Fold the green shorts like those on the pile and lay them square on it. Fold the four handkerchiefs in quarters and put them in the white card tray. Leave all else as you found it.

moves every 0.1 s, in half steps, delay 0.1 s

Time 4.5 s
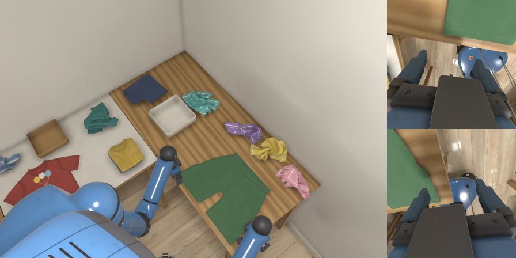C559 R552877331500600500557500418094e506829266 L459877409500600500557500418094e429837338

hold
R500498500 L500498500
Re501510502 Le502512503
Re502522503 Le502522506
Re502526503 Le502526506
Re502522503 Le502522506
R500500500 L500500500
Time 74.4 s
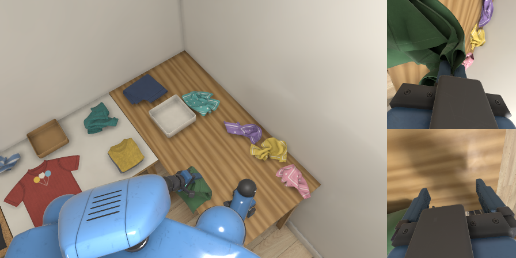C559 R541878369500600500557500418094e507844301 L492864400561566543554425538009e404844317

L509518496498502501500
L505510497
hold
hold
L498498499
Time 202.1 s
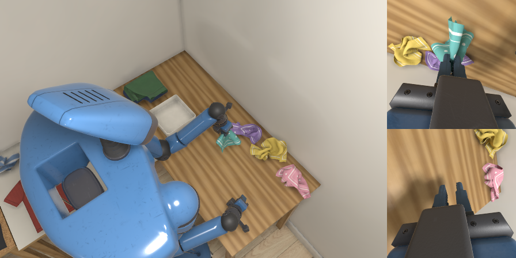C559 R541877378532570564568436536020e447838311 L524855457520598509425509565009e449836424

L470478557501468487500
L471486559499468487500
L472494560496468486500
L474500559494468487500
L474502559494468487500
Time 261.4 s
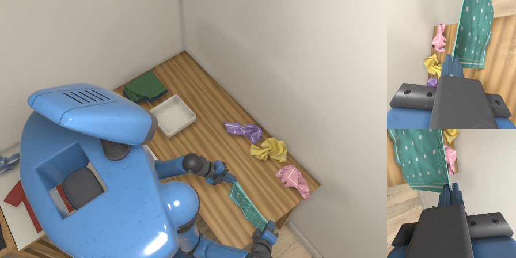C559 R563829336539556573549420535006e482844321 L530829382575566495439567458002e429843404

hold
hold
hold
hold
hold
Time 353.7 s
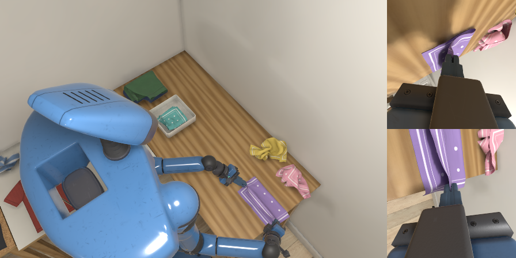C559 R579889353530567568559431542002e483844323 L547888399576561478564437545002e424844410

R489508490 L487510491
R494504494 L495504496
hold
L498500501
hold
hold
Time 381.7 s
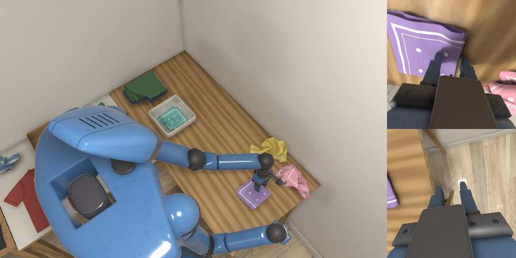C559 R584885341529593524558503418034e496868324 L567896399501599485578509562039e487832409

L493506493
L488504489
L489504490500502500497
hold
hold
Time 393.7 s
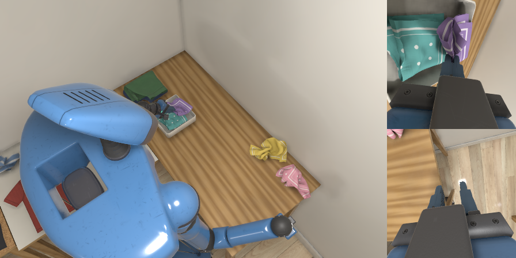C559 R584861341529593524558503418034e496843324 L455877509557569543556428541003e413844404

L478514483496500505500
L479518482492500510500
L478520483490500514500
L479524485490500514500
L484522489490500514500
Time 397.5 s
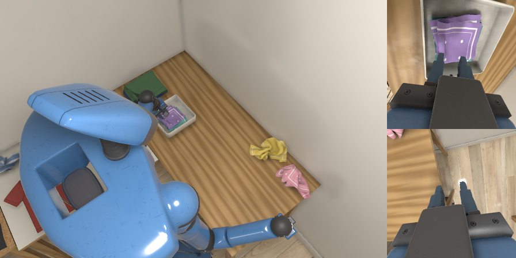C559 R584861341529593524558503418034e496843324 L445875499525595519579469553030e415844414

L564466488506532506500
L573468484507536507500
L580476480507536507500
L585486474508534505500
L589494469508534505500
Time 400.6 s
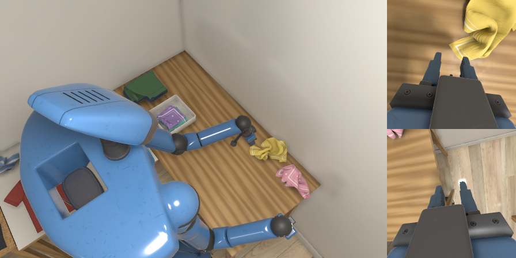C559 R584861341529593524558503418034e496843324 L557879457524596515551501414040e467826426

L510494505491504508500
L514496503489504512500
L517496504487502513500
L515494505487502513500
L511494502490504511500
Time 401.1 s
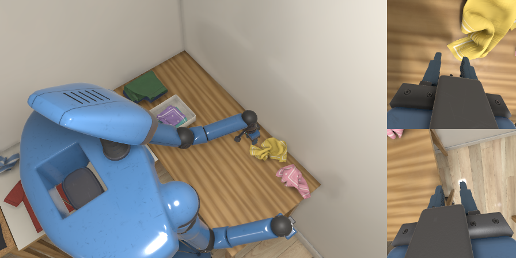C559 R584861341529593524558503418034e496843324 L561878458515599505549497413040e476817430

L508494502493502507500
hold
hold
hold
R499504498 L499504498
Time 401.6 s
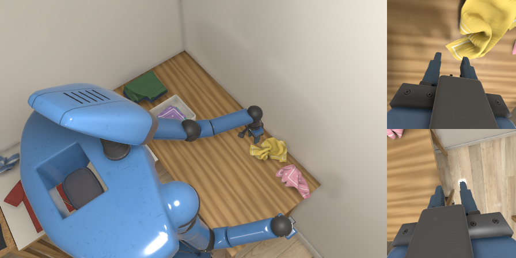C559 R584861341529593524558503418034e496843324 L563877459509600499548495413040e482809433

R500516500e500516500 L500516500e503514501
R500532500e500534500 L500532500e503530501
R500544500e497542499 L500544500e503538501
R500548500e496540500 L500548500e503536501
R500542500e497538499 L500542500e503534501
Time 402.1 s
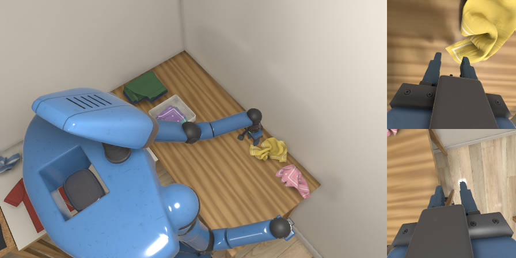C559 R584868341529593524558503418034e496849324 L563884458509600499548495413040e482815433

R498536501e500538500 L500536500e503536501
R498530501e503538501 L500532500500500500500e500538500
R499522498e507538500 L499522498e499542498
hold
R500500500 L500500500
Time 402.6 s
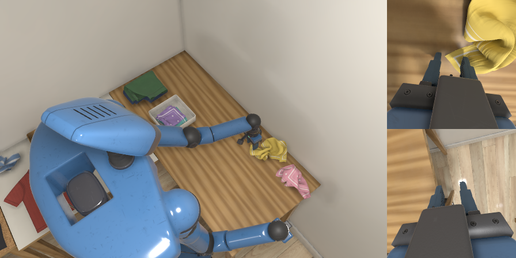C559 R584877341529593524558503418034e496859324 L563894458509600499548495413040e482825433

hold
hold
hold
L500508500
L499516498
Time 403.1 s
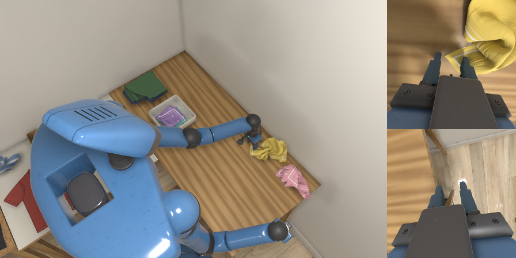C559 R584877341529593524558503418034e496860324 L563893458509600499548495413040e482826433

L499516498
L499514498
L499508498
L499504498
hold
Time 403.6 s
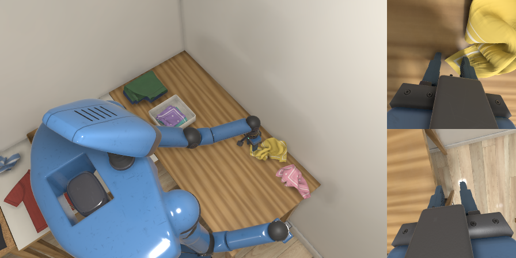C559 R584877341529593524558503418034e496860324 L563897458509600499548495413040e483825433

hold
L499504498498500501480
L501504497
L503504493
L505504490
L505504490
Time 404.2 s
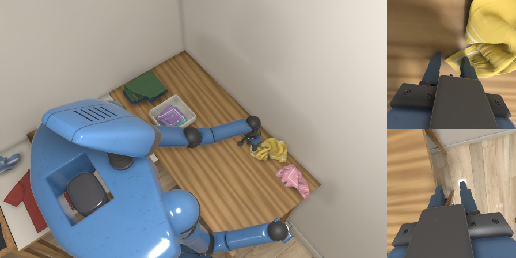C559 R584877341529593524558503418034e496860324 L563897458508600500548496413039e483824433

L505504492499500498493
L501504497500500500490
L500504500500500500503
hold
hold
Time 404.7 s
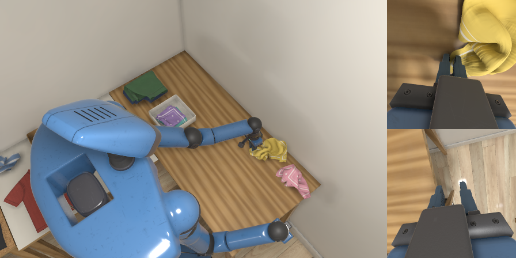C559 R584877341529593524558503418034e496860324 L564897456509600499548495412011e484824432

hold
hold
L498504501
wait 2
L498504501500500500490
L498504501500500500490
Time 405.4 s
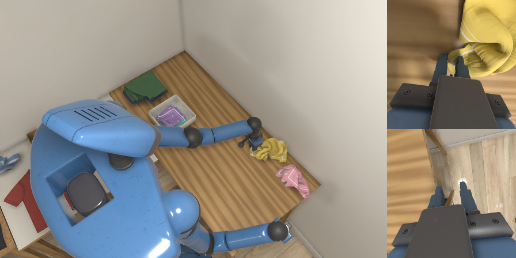C559 R584877341529593524558503418034e496860324 L564897456509600499548495412020e484824432

L500504500500500500490
L498504501500500500493
L498504501500500500495
L498504501500500500495
L498504501501500502495
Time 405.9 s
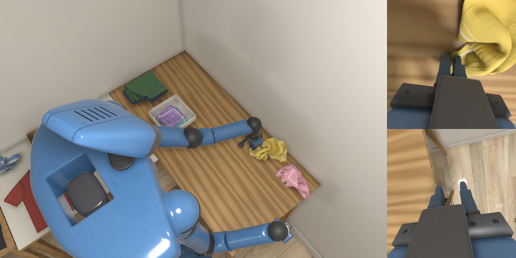C559 R584877341529593524558503418034e496860324 L564897456509600499548495412009e484824432

hold
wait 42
L499504498
L500504496
L501504494
L503504493
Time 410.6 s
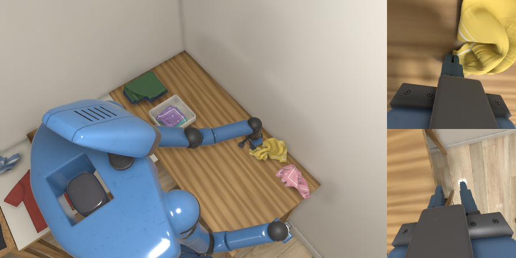C559 R584877341529593524558503418034e496860324 L564897456509600499548495412002e484824432

hold
hold
hold
hold
R500496500 L499500498
R500484500e500484500 L499488498e497488499
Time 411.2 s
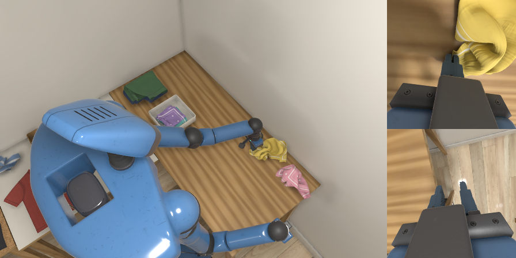C559 R584877341529593524558503418034e496860324 L564897455508600499548495412002e485823432

R500466500e500466500 L500470500e497470499
R500452500e503458501 L500452500e497462499
R499450498e504458500 L498448501e497464499
R500456500e502460499 L498456501e497464499
R500462500e500462500 L500462500e500462500
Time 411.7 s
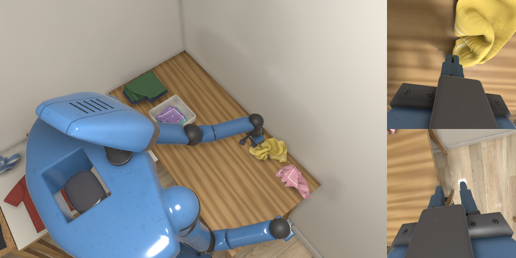C559 R584866341529593524558503418034e497852324 L564886455509600499548495412002e484816432

R500468500e497462499 L500468500e500462500
R500478500e493466500 L502478499e503460501
Re494482499 L500492500e503478501
Le500496500
hold
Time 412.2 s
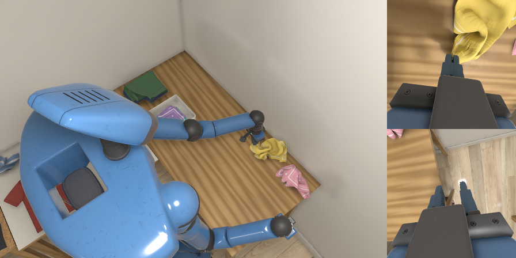C559 R584861341529593524558503418034e496843324 L564881455508600499548495412002e485806432

hold
hold
R498496504504496500494 L498486497505506497500
R496492509511490495500 L497470492510512494500
R494490513517484494500 L495456489515518493500
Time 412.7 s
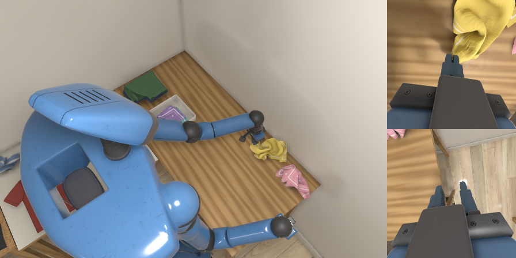C559 R584860342529591529561506421034e496843323 L564878454511599503544498410002e481812430

R494488516522480493500 L494444487520524490500
R496486519525480494500 L494440487521526489500
R496484519525480494500 L496440486522526491500
R493484519523478492500 L496440486522526491500
R493486519523478492500 L496442486521528492500
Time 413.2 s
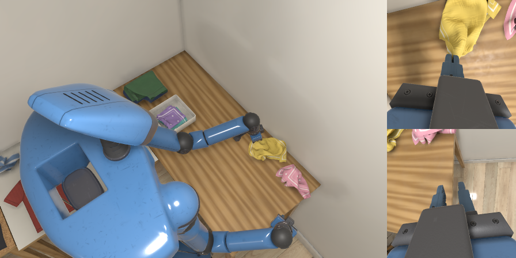C559 R583856347527580554576517437028e495843322 L563861450523596518521513403002e473822423

R493486523522480493500 L492444488521528492500
R492486529520480494500 L491448489521526489500
R492486531520480494500 L491450489521526489500
R492486531522482493500 L491450489521526492500
R492488531522482493500 L491448489521526492500
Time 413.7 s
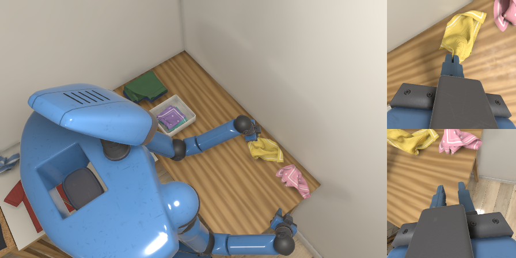C559 R580853355519565573587523457028e495843321 L560847447538588529498532405002e466828418

R490488530520482494500 L492448488521526489500
R490486530520480494500 L492450488521526489500
R490486530520480494500 L490448488522526491500
R491486527520482494500 L490448488522526491500
R491486527522482493500 L491448486521528489500
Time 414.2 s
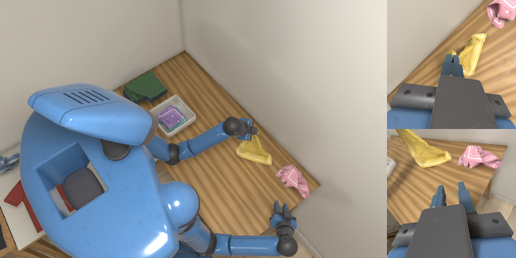C559 R578850363509551586594524476028e497843321 L558833444553577534481550416002e461831416

R489486528522482493500 L491450486520528490500
R489486528520482494500 L491448486520526490500
R489486528520480494500 L491448486521526489500
R489488528520480494500 L490450485521526489500
R490490530520482494500 L489452486521526489500
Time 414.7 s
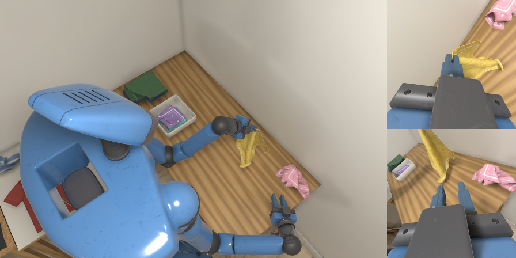C559 R575846370494532595598521499028e500842321 L556819440569564532467568435002e456834414

R489494531520484494500 L487456487521526489500
R489496531518484495500 L487458487520526490500
R489494531518482495500 L487458487521526492500
R489494531520482494500 L487458487522526491500
R486496530520484494500 L486458485521528489500
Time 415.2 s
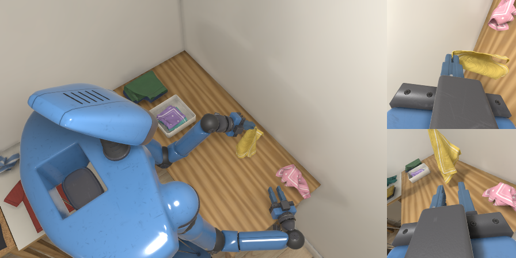C559 R572844379479514597597514519028e505841323 L552807436582551525461583460002e452837415

R488496529518484495500 L486458485521528489500
R488496529517482494500 L485458484521526489500
R489496531517482494500 L485458484521526489500
R489496528518484495500 L486460485520526490500
R491496523514488496500 L490468488516522492500
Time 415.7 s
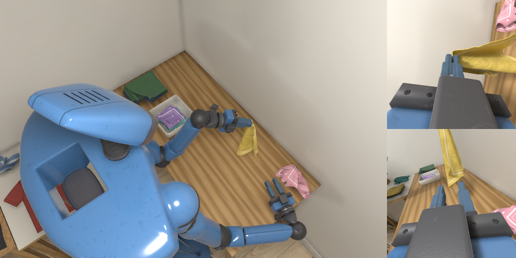C559 R569843388463499593593504537028e511839326 L548795432592538511463592489002e448838416

R494496516510492496500 L492478491511514495500
R495498508506496498500 L495486496505508497500
hold
hold
hold
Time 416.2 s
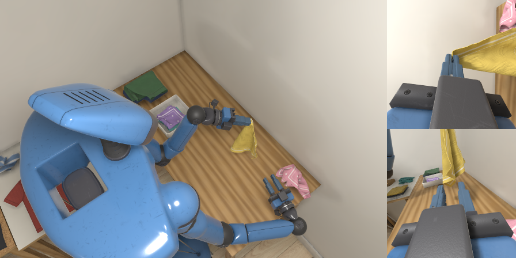C559 R568843391459493591591500542028e513838327 L547791430594534505466594499002e449838418

hold
hold
hold
L499500498
hold
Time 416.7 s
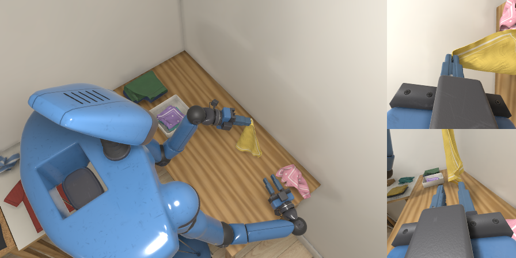C559 R568843391459493591591500541028e513838327 L547791430594534505466594499002e449838418

hold
hold
hold
hold
hold
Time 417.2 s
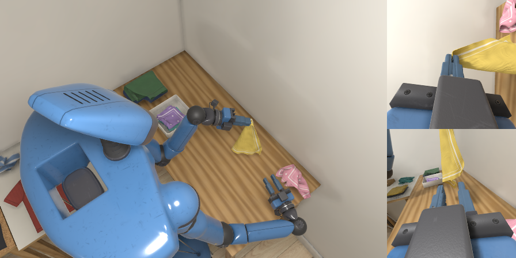C559 R568843391459493591591500541028e513838327 L547791430594534505466594499002e449838418

hold
hold
hold
hold
hold
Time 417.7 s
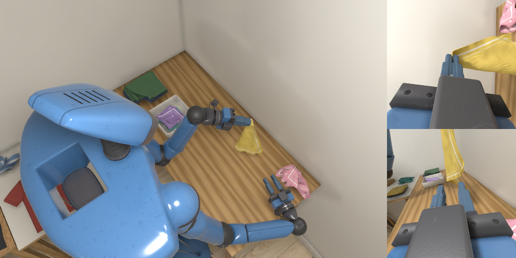C559 R568843391459493591591500541028e513838327 L547791430594534505466594499002e449838418

hold
hold
hold
hold
hold
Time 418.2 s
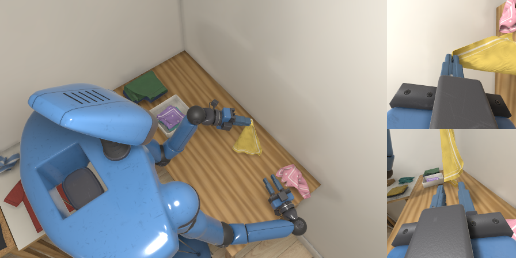C559 R568843391459493591591500541028e513838327 L547791430594534505466594499002e449838418

hold
hold
hold
hold
hold
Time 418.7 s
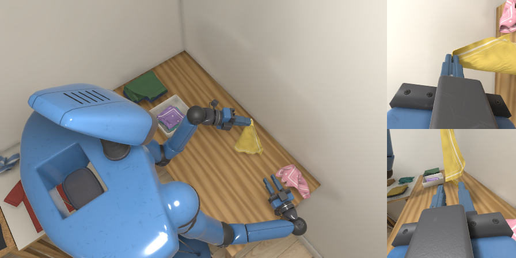C559 R568843391459493591591500541028e513838327 L547791430594534505466594499002e449838418

hold
hold
hold
hold
hold
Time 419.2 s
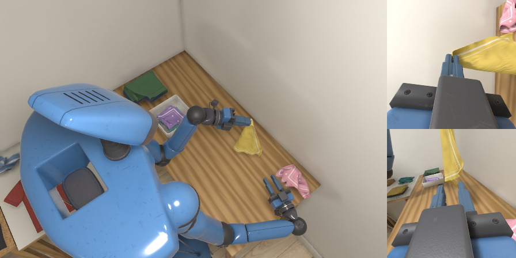C559 R568843391459493591591500541028e513838327 L547791430594534505466594499002e449838418

hold
hold
hold
hold
hold
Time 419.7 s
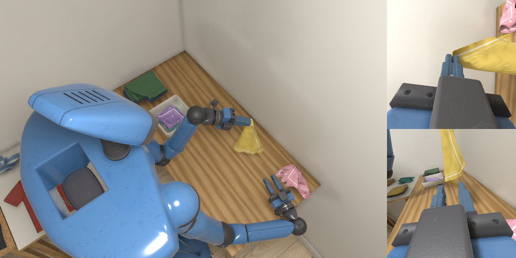C559 R568843391459493591591500541028e513838327 L547791430594534505466594499002e449838418

hold
hold
hold
hold
hold
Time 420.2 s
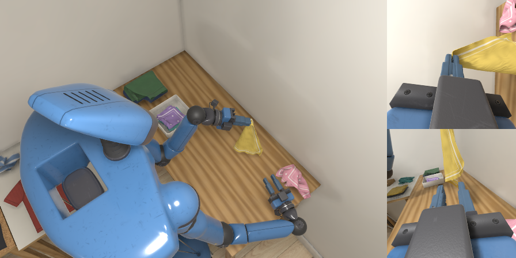C559 R568843391459493591591500541028e513838327 L547791430594534505466594499002e449838418

hold
R497500507498504504500
R494502516498508508500
R491504527496514512500
R488504534495520515500
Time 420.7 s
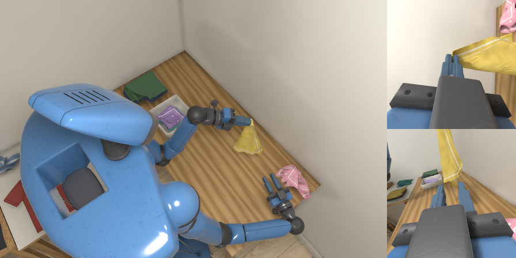C559 R567843393463492593593504537028e511839328 L547791430594534505466594499002e449838418

R488504536495522518500
R488504534495522518500
R488504534495522518500
R488504534495522518500
R488504534495522518500
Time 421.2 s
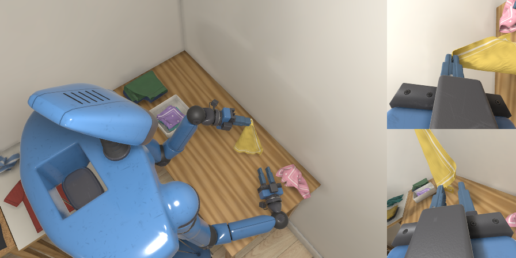C559 R564845403484494599596522517028e497843327 L547791430594534505466594499002e449838418

R490504533495520515500
R490504525496516512500
R492502517498512511500
R496502509
hold
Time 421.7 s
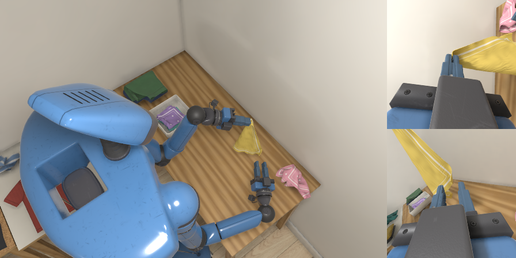C559 R561846410500496600594534501028e486844326 L546791430594534505466594499002e449838418

hold
hold
hold
hold
R500498512499496498500
R502498525496490498500
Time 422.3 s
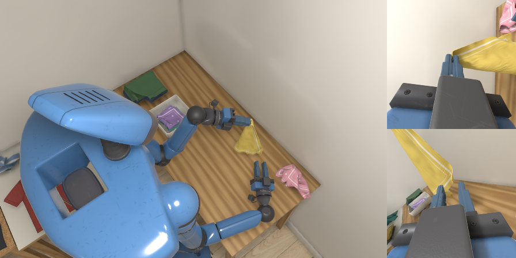C559 R561846410500497600594534502028e487844326 L546791430594534505466594499002e449838418

R504498536494486499500
R504496540494484499500
R502496537494484499500
R502496532494486499500
R501498523497490499500
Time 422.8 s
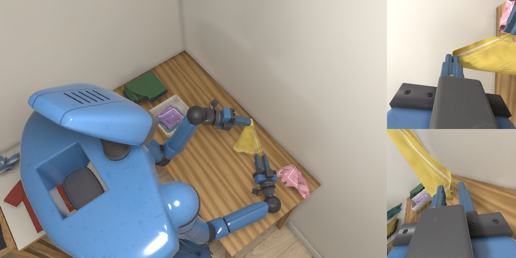C559 R562845419487501599594533512028e496843330 L547791430594534505466594499002e449838418

R500498512497494499500
R500498504
hold
hold
hold
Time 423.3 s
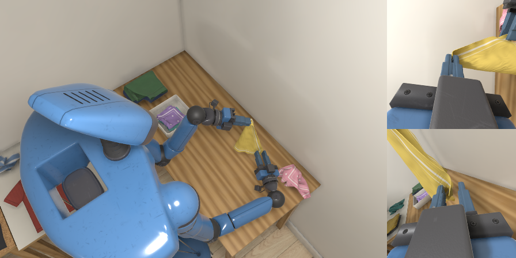C559 R563845423482503598593533516028e500842333 L547791430594534505466594499002e449838418

hold
hold
hold
hold
hold
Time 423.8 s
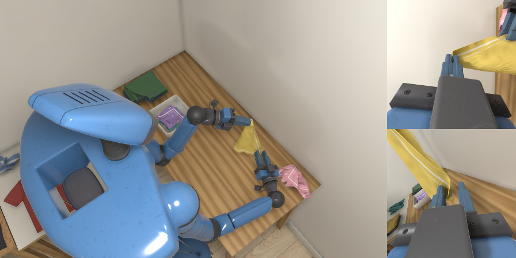C559 R563845423482503598593533516028e500842333 L547791430594534505466594499002e449838418

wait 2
R498500501500500500472
R497498502
R494498502
R494498502
R496498500
R496498500
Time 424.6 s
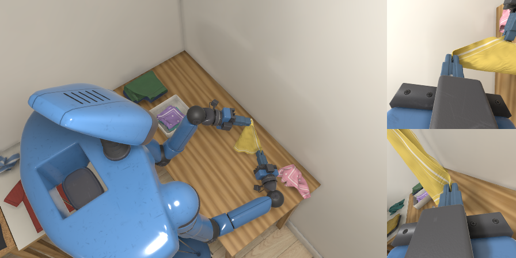C559 R562845423482503598593533516002e499842333 L547791430594534505466594499002e449838418

R498500501
hold
hold
hold
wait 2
R500498488500500496500 L497504495498500501500
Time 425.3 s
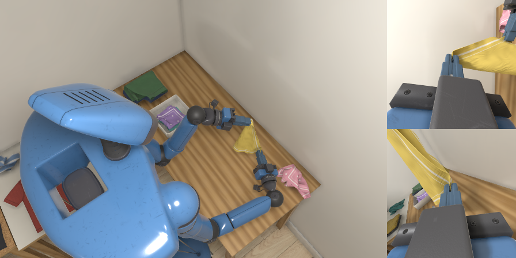C559 R561844423482503598593533516002e499842333 L547791430594534505466594499002e449838418

R500496474495500489500 L494510490497500502500
R500494460493500481500 L491514482495500503500
R502492451492500477500 L488518477492500505500
R502492447492498477500 L487520475492500505500
R502494447491498475500 L488520477492500505500
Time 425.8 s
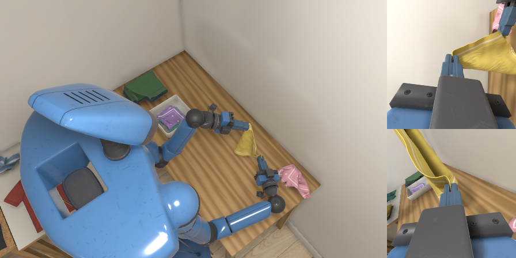C559 R562843414483511598597519515002e497843330 L544795426593538503463593494002e446839416

R502494447491500475500 L488520477493500507500
R503494448491500475500 L487520475493500507500
R503494448491500475500 L487518475492500505500
R503494448491498475500 L488518474492500505500
R500494448491498475500 L488518474492500505500
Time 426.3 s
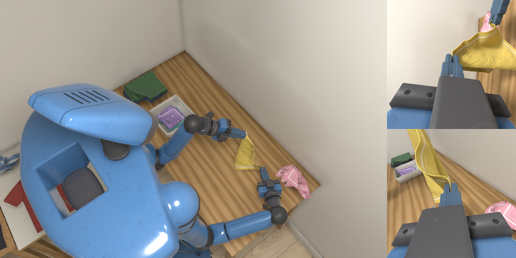C559 R562842399487523596599496514002e494843326 L541800419590543500458590487002e442840414

R500494448491500475500 L488518477492500505500
R501496450489500476500 L488520477492500505500
R501494450489500476500 L488520474492500505500
R501492450491500475500 L490520473493500507500
R500492452491500475500 L490522473493500507500
